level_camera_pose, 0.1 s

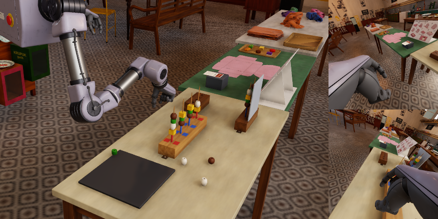R 13 673 1475, -21 97 13, 65 4 76, 22, tips 14 20 124, 23 72 126, 5 43 74, -11 40 66, -27 38 59. L -352 524 2072, 28 93 -25, -56 -6 -82, 18, tips 15 -24 124, 22 -69 126, 5 -44 74, -11 -40 66, -27 -38 59. Base. Camera 857, 2 43 90, 100 -6 0
R503668619479597513565504576022t500500500i500500500m500500500r500500500l500500500 L412631768528593475444494418018t500500500i500500500m500500500r500500500l500500500 B500500500

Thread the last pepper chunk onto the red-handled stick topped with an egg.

R494675610478597512563504578023
